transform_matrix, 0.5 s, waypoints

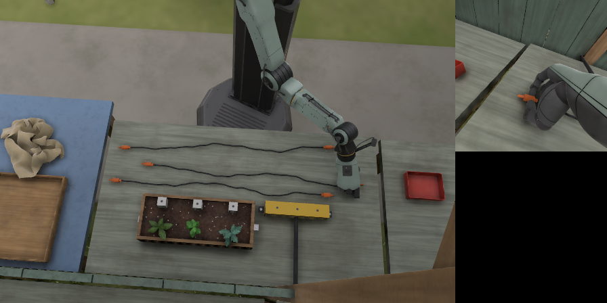R 348 631 3, -9 32 -94, 94 35 3, 0, tips 22 41 128, 28 68 130, 8 52 81, -13 49 72. Base. Camera 925 370 1457, -31 -16 -94, -46 89 0
matrix: -0.340 0.936 -0.087 0.348 0.879 0.350 0.324 0.631 0.334 0.033 -0.942 0.003; gripper: 0.000; thumb: 0.022 0.041 0.128; index: 0.028 0.068 0.130; middle: 0.008 0.052 0.081; ring: -0.013 0.049 0.072
base: 0.000 0.000 0.000

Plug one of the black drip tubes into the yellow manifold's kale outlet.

matrix: -0.508 0.851 0.137 0.382 0.861 0.499 0.093 0.591 0.011 0.165 -0.986 0.066; thumb: 0.024 0.049 0.124; index: 0.025 0.061 0.126; middle: 0.008 0.053 0.076; ring: -0.014 0.051 0.068
base: 0.000 0.000 0.001
